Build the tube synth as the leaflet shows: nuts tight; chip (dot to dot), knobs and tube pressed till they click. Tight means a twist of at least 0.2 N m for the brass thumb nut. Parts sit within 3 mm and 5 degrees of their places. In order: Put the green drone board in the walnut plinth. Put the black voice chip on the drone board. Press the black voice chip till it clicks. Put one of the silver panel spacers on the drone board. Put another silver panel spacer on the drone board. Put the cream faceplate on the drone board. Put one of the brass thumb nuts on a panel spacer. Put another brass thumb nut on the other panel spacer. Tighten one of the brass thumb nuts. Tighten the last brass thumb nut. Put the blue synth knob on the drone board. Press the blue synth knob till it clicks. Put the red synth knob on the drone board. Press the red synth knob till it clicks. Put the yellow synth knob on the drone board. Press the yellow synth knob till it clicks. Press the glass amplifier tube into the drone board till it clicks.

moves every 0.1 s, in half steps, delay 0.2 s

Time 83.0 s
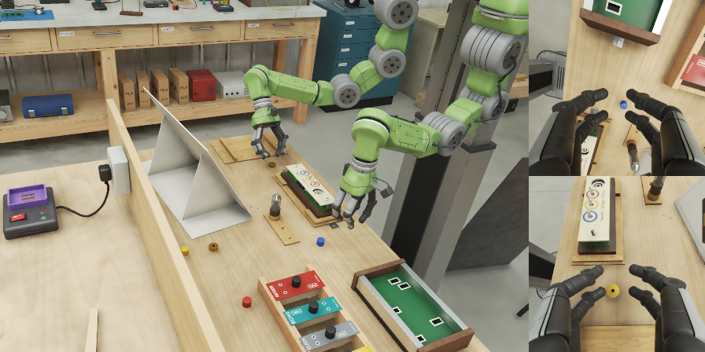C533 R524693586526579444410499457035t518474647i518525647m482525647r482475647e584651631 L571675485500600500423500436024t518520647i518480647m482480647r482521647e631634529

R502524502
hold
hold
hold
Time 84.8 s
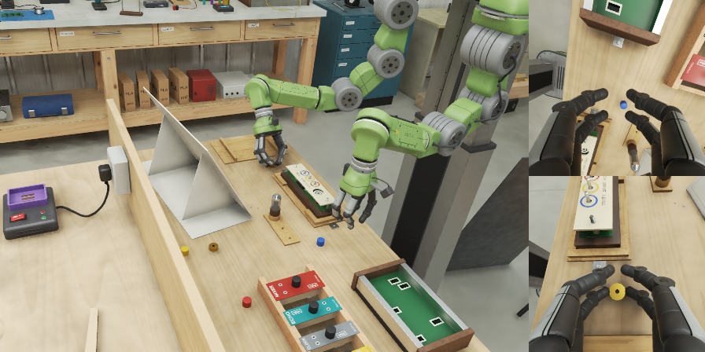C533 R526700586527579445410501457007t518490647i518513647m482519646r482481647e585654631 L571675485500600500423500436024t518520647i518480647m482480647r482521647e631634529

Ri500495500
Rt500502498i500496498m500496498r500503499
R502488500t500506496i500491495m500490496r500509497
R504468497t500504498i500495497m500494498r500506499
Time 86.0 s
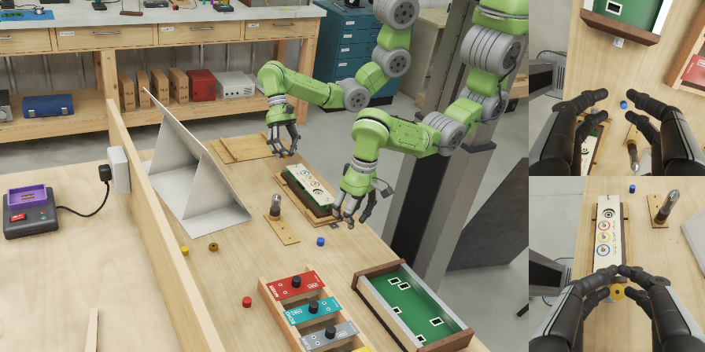C533 R535683575527579445410500457000t518496646i518508646m482518646r482482647e591653629 L571675485500600500423500436024t518520647i518480647m482480647r482521647e631634529

R527488470i500496499
R512492490i500496498
hold
hold
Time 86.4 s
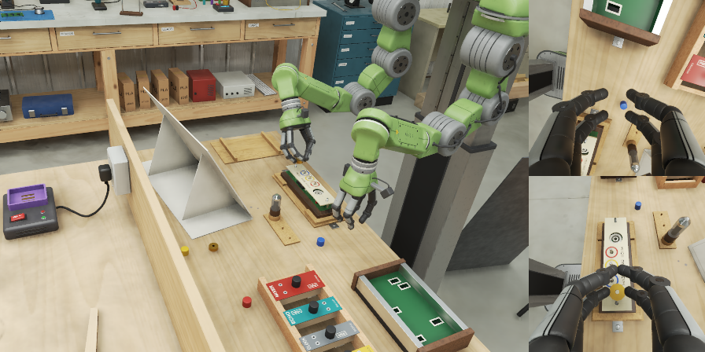C533 R546680562527579445410501457000t518495646i518508646m482518646r482482647e595655627 L571676485500600500423500436024t518520647i518480647m482480647r482521647e631634529

hold
R493508518
R486516533
R489520530
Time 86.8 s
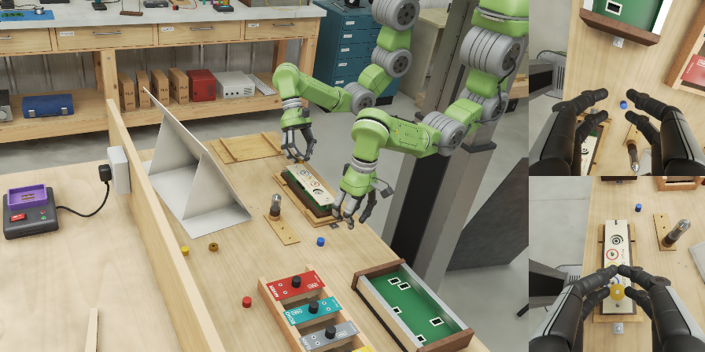C533 R546679562527579445410501457000t518495646i518508646m482518646r482482647e595655627 L571675485500600500423500436024t518520647i518480647m482480647r482521647e631634529

R495520517i500497499
R499520506
R500518502
hold
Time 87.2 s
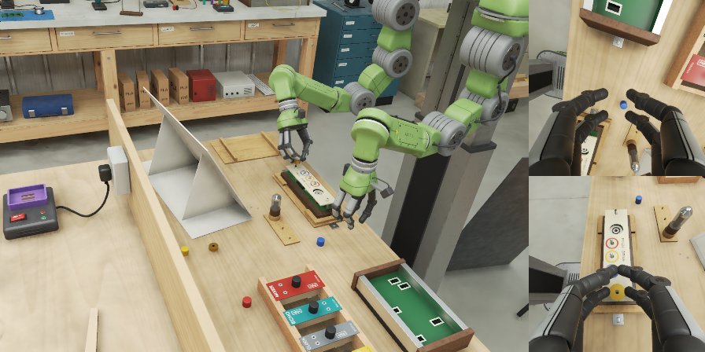C533 R544683567527579445410501457000t518495646i518508646m482518646r482482647e596656629 L571675485500600500423500436024t518520647i518480647m482480647r482521647e631634529

R500502502
hold
hold
hold
Rt500497499i500501499m500498499r500502499
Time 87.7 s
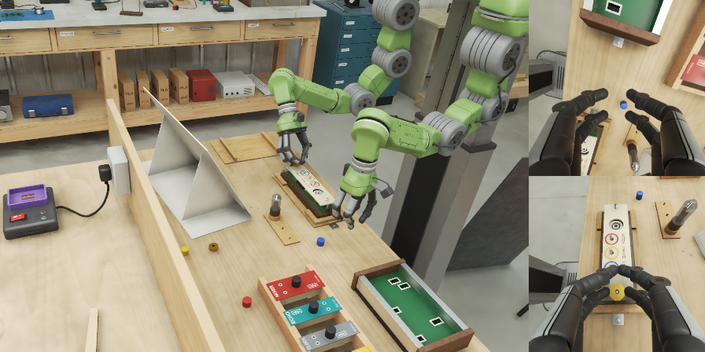C533 R544686567527579445410501457000t518495646i518508646m482518646r482482647e596657629 L571675485500600500423500436024t518520647i518480647m482480647r482521647e631634529

Rt500487500i500510500m500503500r500498500
Rt500481500i500516500m500505500r500495500
Rt500484501i500515501m500506500r500495500
Rm500504500r500496500
hold
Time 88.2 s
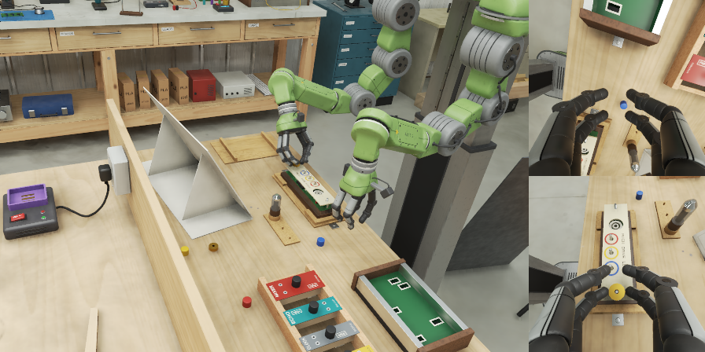C533 R543686567527579445410501457021t518481646i518518646m482521646r482479647e596657629 L571675485500600500423500436024t518520647i518480647m482480647r482521647e631634529

Ri500501500
R502496502
R499478504500500502500
R494462513505500503500
R475464541516500507500
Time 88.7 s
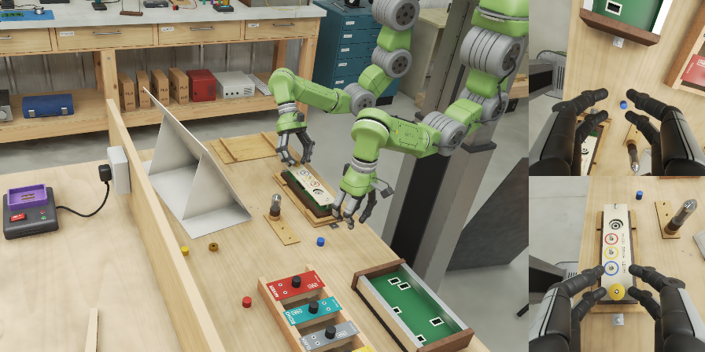C533 R544686567527579445410501457032t518476647i518524647m482524646r482476647e596657629 L571675485500600500423500436024t518520647i518480647m482480647r482521647e631634529

R456476569527500511500
R441484588534500516500
R435486598538500517500
R436486602540500519500
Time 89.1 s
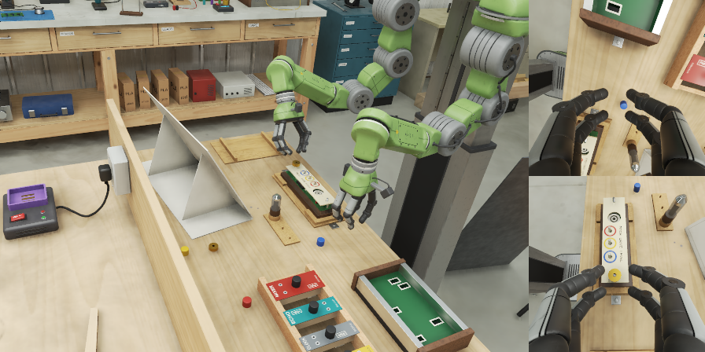C533 R540680573524584450410500457032t518476647i518524647m482524646r482476647e592652628 L571675485500600500423500436024t518520647i518480647m482480647r482521647e631634529

R436486602540500519500
R438486601538500519500
R440488595538500517500
R451490576531500514500
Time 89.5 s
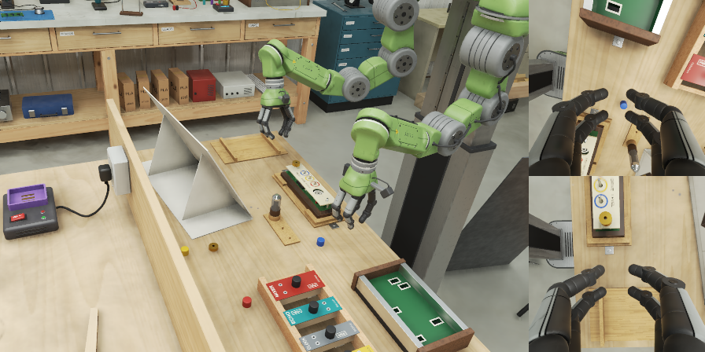C533 R524677596511597477410500457032t518476647i518524647m482524646r482476647e588642629 L571675485500600500423500436024t518520647i518480647m482480647r482521647e631634529

R466494555523500512500
R484496532514500508500
hold
R500498502
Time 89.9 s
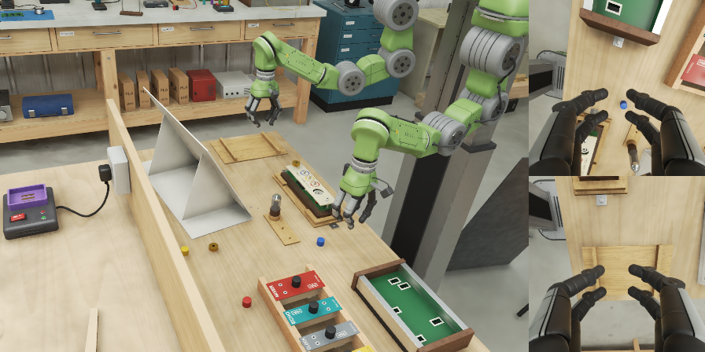C533 R514675613501600497410500457032t518476647i518524647m482524646r482476647e584638629 L571675485500600500423500436024t518520647i518480647m482480647r482521647e631634529

hold
hold
B500501500
B505508500
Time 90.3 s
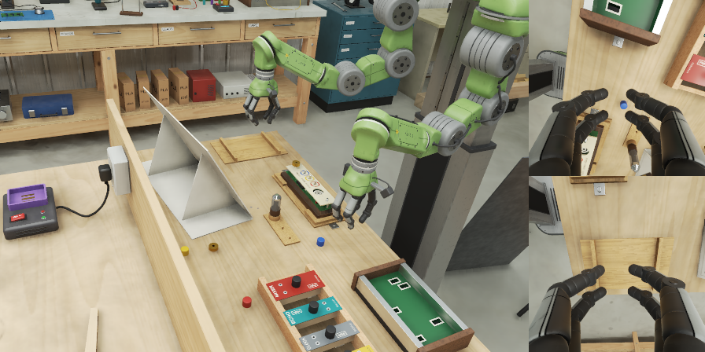C533 R513675614500600500410500457032t518476647i518524647m482524646r482476647e584638629 L571675485500600500423500436024t518520647i518480647m482480647r482521647e631634529

B513521500
B521534500
B524540501
B523538501
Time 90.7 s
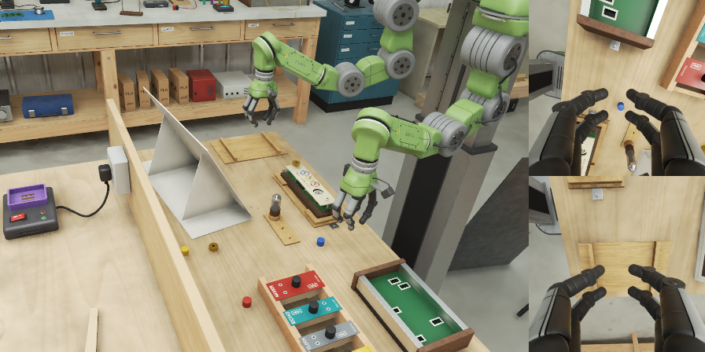C533 R512675610500600499410500457032t518476647i518524647m482524646r482476647e583638625 L571674480500600499423499436024t518520647i518480647m482480647r482521647e630634525

B517528501
B508513500
L504488522498500500500
hold
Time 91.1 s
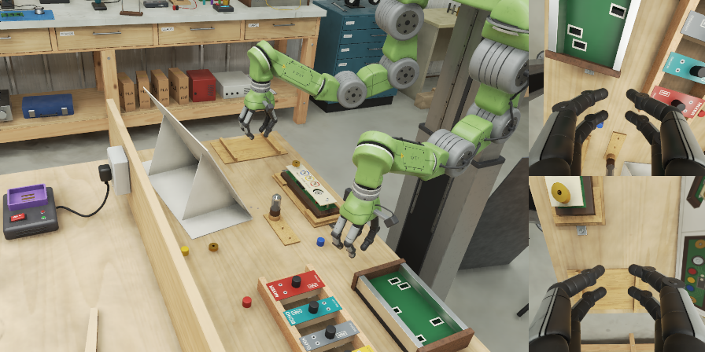C533 R510675588500600502410501457032t518476647i518524647m482524646r482476647e581638607 L569677459500600501424501436024t518520647i518480647m482480647r482521647e629634507

hold
hold
hold
hold
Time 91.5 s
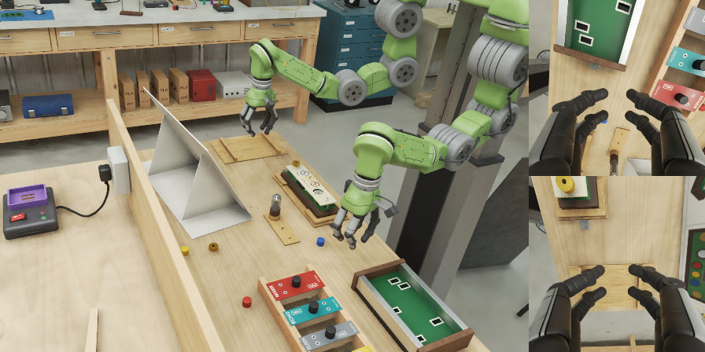C533 R510675594500600499410500457032t518476647i518524647m482524646r482476647e581638607 L569674465500600499423500436024t518520647i518480647m482480647r482521647e629633507

hold
hold
hold
hold
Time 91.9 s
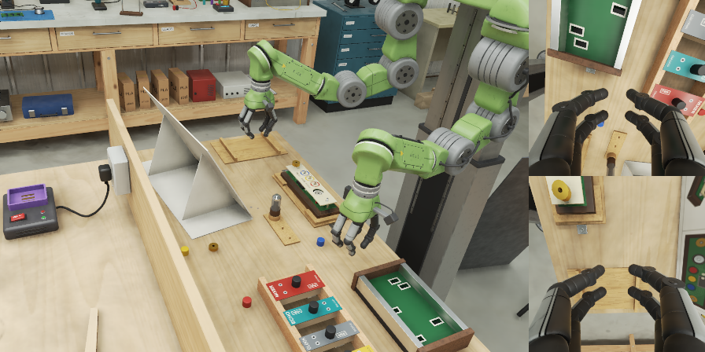C533 R510675591500600501410500457032t518476647i518524647m482524646r482476647e581638607 L569676461500600500424500436024t518520647i518480647m482480647r482521647e628634506

L487502505498482498500t500505500i500495500m500495500r500504500
L470506504497462494500r500505500
L452510507494438491500
L441510511494422489500
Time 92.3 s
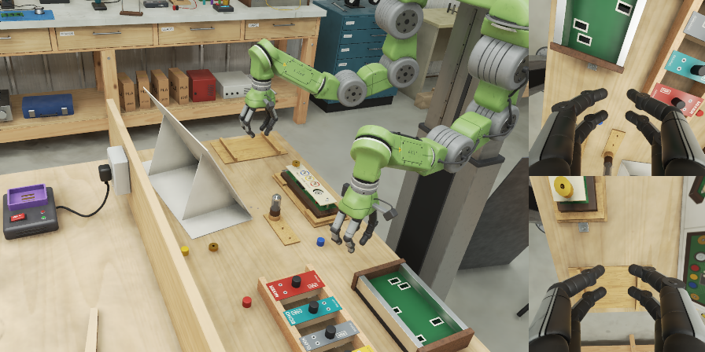C533 R510675592500600500410500457032t518476647i518524647m482524646r482476647e581638607 L568675463501600499427500432026t518521647i518479647m482479647r482521647e628633507

L434510517494414489500i500499500
L432510517495410487500
L432510517497408486500
L432510515499408486500e415450469
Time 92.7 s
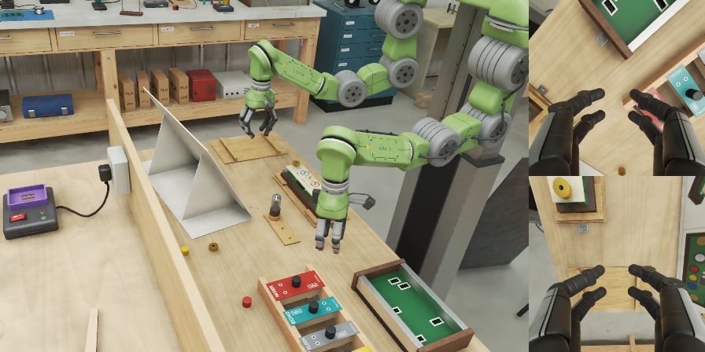C533 R510675592500600500410500457032t518476647i518524647m482524646r482476647e581638607 L555678465511599499478501403034t518525647i518475647m482475647r482526647e617627504

Re498498498 L431512511504408487500e416464465
L431512511506410489500
L433510511508408490500
L435508512509408492500
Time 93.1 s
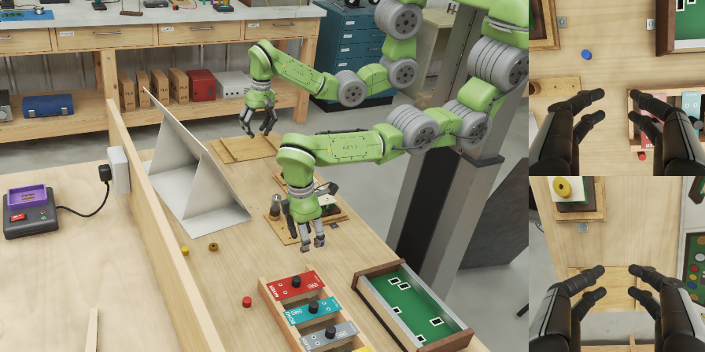C533 R510675592500600500410500457032t518476647i518524647m482524646r482476647e581638607 L540681468520597510543501410034t518525647i518475647m482475647r482526647e599617497

L437510512511408494500
L435510512513408495500
L435510510514408499500
L435512510514408501500
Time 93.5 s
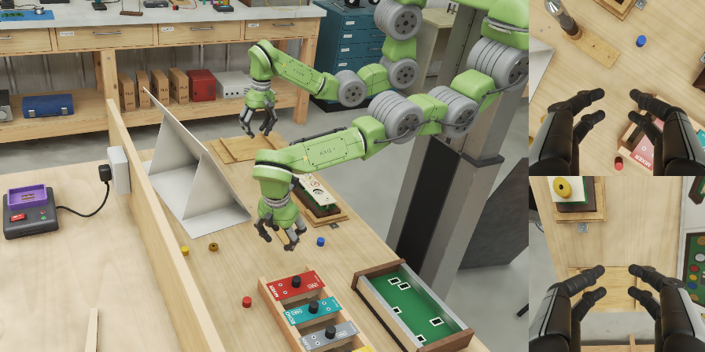C533 R510675592500600500410500457032t518476647i518524647m482524646r482476647e581638607 L526683471515594529589500455034t518525647i518475647m482475647r482526647e584606489

L437514512515408503500
L437512512515408505500
L437512514514408510500
L437512514512406512500
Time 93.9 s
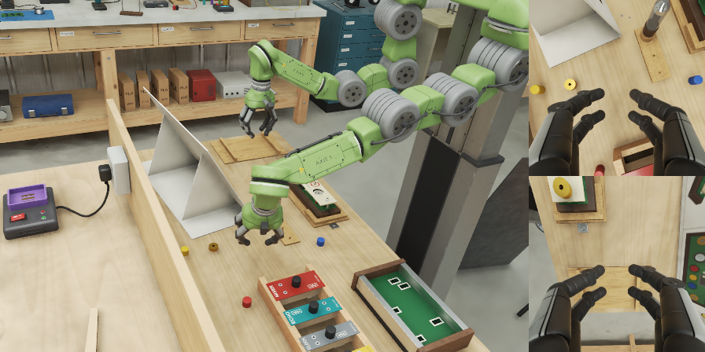C533 R510675592500600500410500457032t518476647i518524647m482524646r482476647e581638607 L511686474492591542598500519034t518525647i518475647m482475647r482526647e580603484

L440514517513406514500
L438512518511408514500
L438512518509410515500
L440510517505416517500
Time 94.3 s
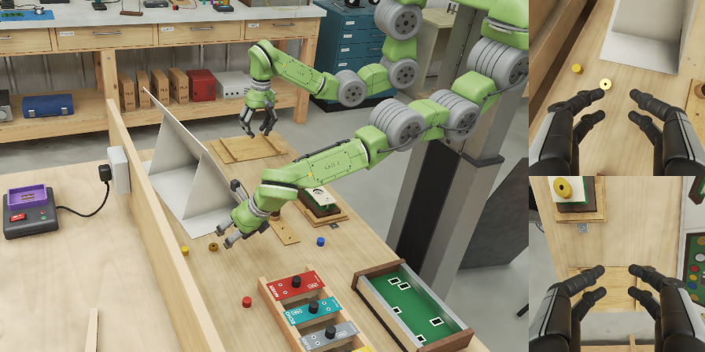C533 R510675592500600500410500457032t518476647i518524647m482524646r482476647e581638607 L497689477460585534565500576034t518525647i518475647m482475647r482526647e587611489

L452508515503432516500
L465506511502450512500
L483502505500472508500
L496500501499490504500
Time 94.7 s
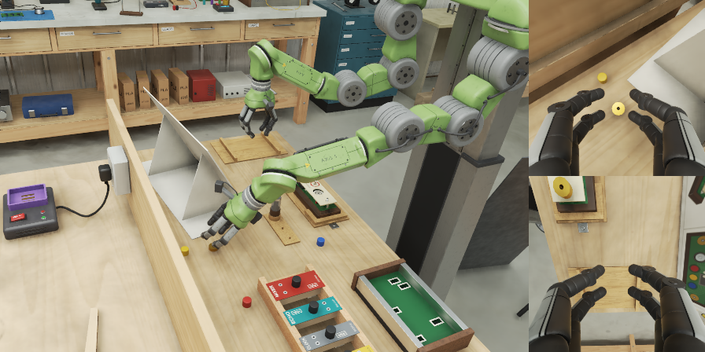C533 R510675592500600500410500457032t518476647i518524647m482524646r482476647e581638607 L485691480441580510517500599034t518525647i518475647m482475647r482526647e591617499

hold
L504498499
hold
hold
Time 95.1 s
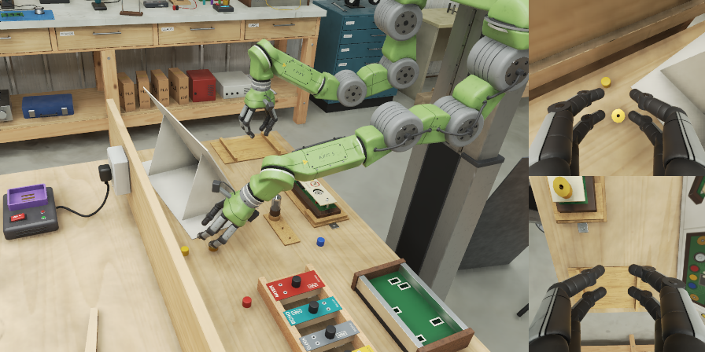C533 R510675592500600500410500457032t518476647i518524647m482524646r482476647e581638607 L483691480439579505509500600034t518525647i518475647m482475647r482526647e591618502

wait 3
L504498499
L504498497
hold
hold
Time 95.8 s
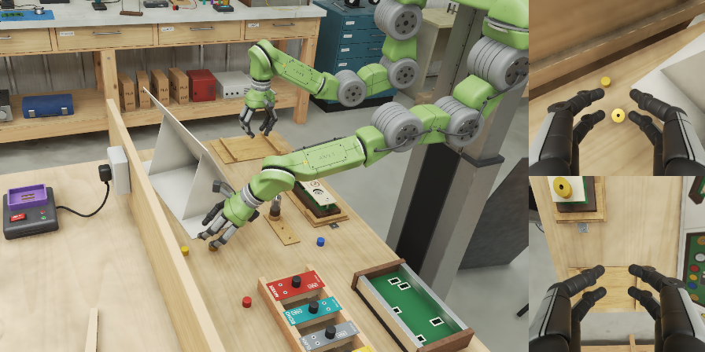C533 R510675592500600500410500457032t518476647i518524647m482524646r482476647e581638607 L483691480439579505509500600034t518525647i518475647m482475647r482526647e591618502

hold
Re496498499 L503514506e498520502
L502530510500498500500
L502542510
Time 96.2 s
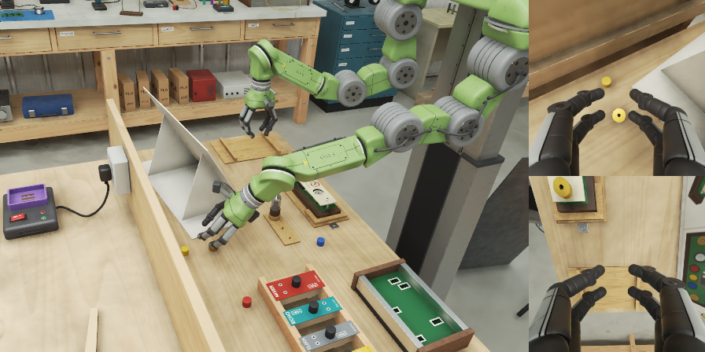C533 R510675592500600500410500457032t518476647i518524647m482524646r482476647e581638607 L483691480439579505509500600034t518525647i518475647m482475647r482526647e591618502

L501534504
L504524501
hold
hold
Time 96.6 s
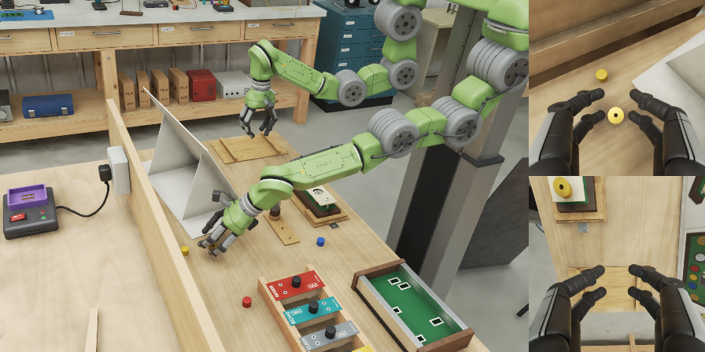C533 R510675592500600500410500457032t518476647i518524647m482524646r482476647e581638607 L483700481439579505508500600034t518525647i518475647m482475647r482526647e590623502

hold
Lt500494500i500505500m500506500r500494500
hold
Lt500494500i500505500m500506500r500494500
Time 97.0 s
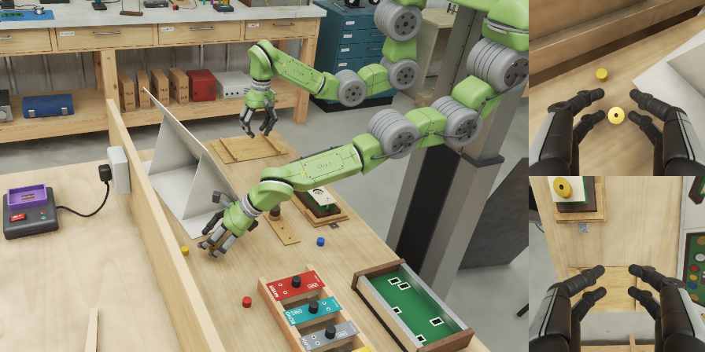C533 R510675592500600500410500457032t518476647i518524647m482524646r482476647e581638607 L483700481439579505508500600034t518525647i518475647m482475647r482526647e590623502

L502498500t500494500i500505500m500506500r500494500
Lt500494500i500505500m500506500r500494500
Lt500494500i500505500m500501500r500499500
Lt500494500i500505500m500501499r500499499
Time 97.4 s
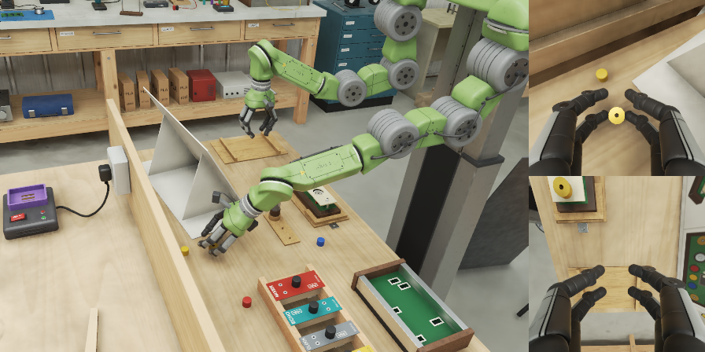C533 R510675592500600500410500457032t518476647i518524647m482524646r482476647e581638607 L483700481439579505508500600020t518517647i518481647m482481647r482519647e590623502

Lt500494500i500505500
Lt500494500i500505500m500501499
Lt500494500i500505500
Li500505500
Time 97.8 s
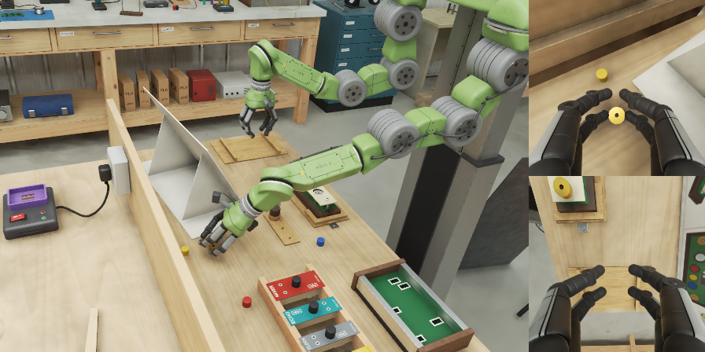C533 R510675592500600500410500457032t518476647i518524647m482524646r482476647e581638607 L483700481439579505508500600007t518509647i518486647m482481647r482520647e590623502

Li500505500
Li500506500
Lt500497499i500503499m500504499r500496499
L504486501t500493497i500508496m500510497r500490497
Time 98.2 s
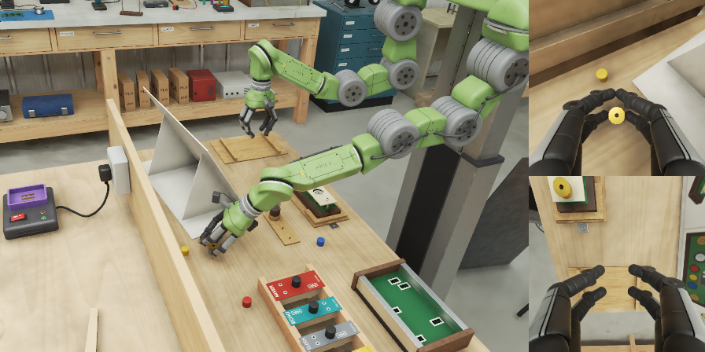C533 R510675592500600500410500457032t518476647i518524647m482524646r482476647e581638607 L483700481439579505508500600000t518505647i518491647m482481647r482520647e590623502

L507464503500502500500t500495498i500504497m500506498r500494498e513504504
L516434509500506500500t500496498r500494498e530516509
L530412519500512500500e543518512
L544404528500516500500
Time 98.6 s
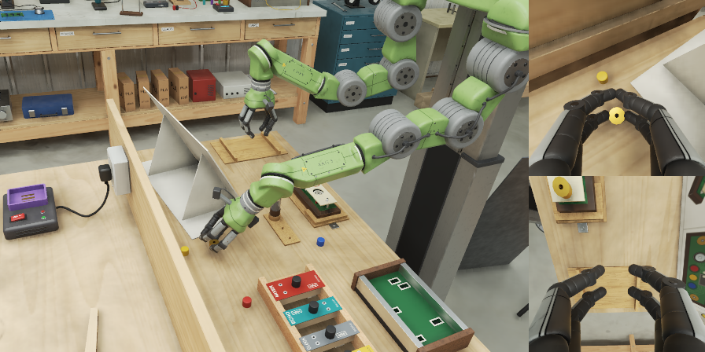C533 R510675592500600500410500457032t518476647i518524647m482524646r482476647e581638607 L484695482439579505509500600000t518504647i518492647m482482647r482519647e592623503

L556408536500520500500
L568428546502526500500
L579454554502534500500
L591480560502538498500
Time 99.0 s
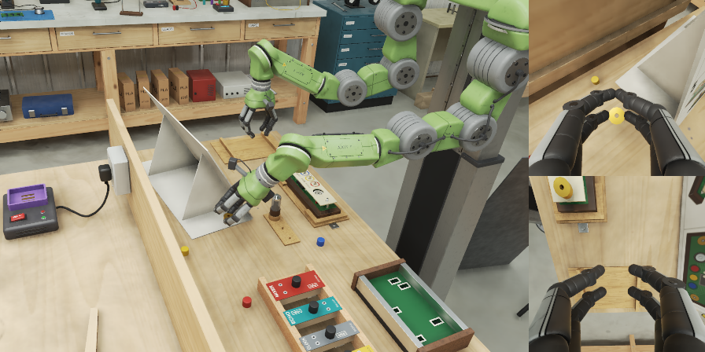C533 R510675592500600500410500457032t518476647i518524647m482524646r482476647e581638607 L493677488439579512520501598000t518504647i518491647m482482647r482519647e603625506

L598492565502540498500
L602498568502542500500i500504498e567524522
L603500570502542500500t500498498
L603502570502542498500
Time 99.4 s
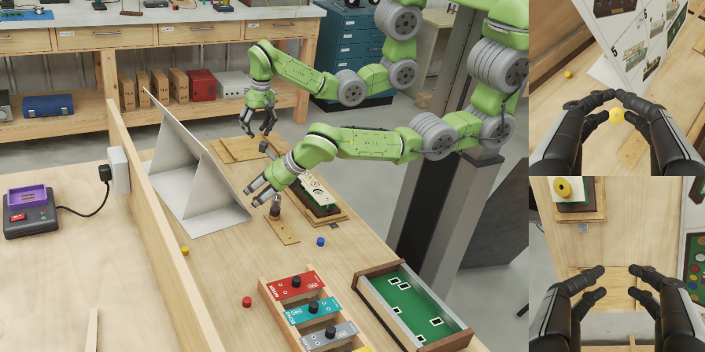C533 R510675592500600500410500457032t518476647i518524647m482524646r482476647e581638607 L512672501445579527545501589000t518504647i518491647m482482647r482519647e617627511

R502498500 L601498571502544498500
L603500570502544498500
L603502570502542498500
L598510569502540498500
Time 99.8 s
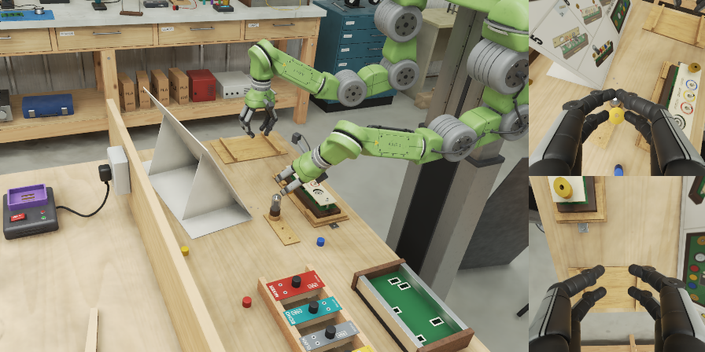C533 R510675592500600500410500457032t518476647i518524647m482524646r482476647e581638607 L531672514453579540566501575000t518504646i518491646m482482647r482519647e632630516

L591522564502540498500
L579532554502534498500
L560532540502526500500
L537524526502516500500
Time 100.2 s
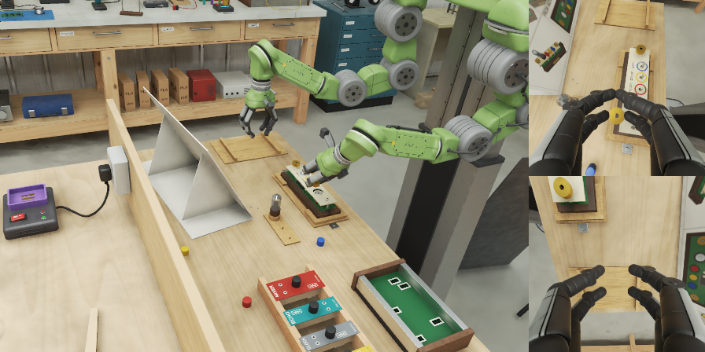C533 R510675592500600500410500457032t518476647i518524647m482524646r482476647e581638607 L553675530468579552586501551000t518504646i518491646m482482647r482519647e645632521

L516512511
hold
hold
hold
